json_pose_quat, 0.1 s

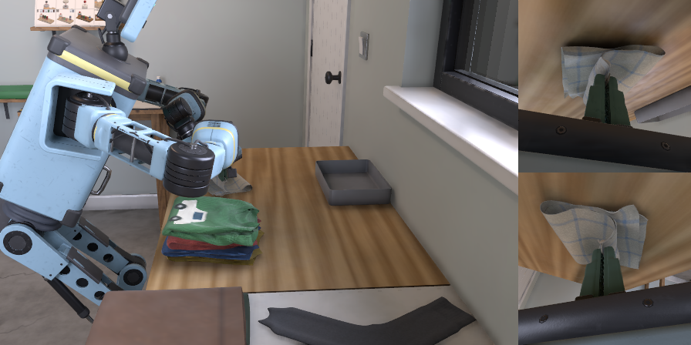R 413 -76 52, 9 58 -81, -88 -33 -34, 2. L 387 5 48, 46 -35 -82, 88 34 34, 3. Base. Camera 268 -1474 602, 17 92 -36, 98 -18 0
{"right": {"position": [0.413, -0.076, 0.052], "rotation": [0.283, -0.807, 0.504, 0.120], "gripper": 0.002}, "left": {"position": [0.387, 0.005, 0.048], "rotation": [0.301, 0.574, 0.762, -0.003], "gripper": 0.003}, "base": [0.000, 0.000, 0.000]}

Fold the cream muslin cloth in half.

{"right": {"position": [0.410, -0.077, 0.045], "rotation": [0.284, -0.805, 0.507, 0.118], "gripper": 0.000}, "left": {"position": [0.384, 0.004, 0.041], "rotation": [0.301, 0.577, 0.759, -0.004], "gripper": 0.005}}
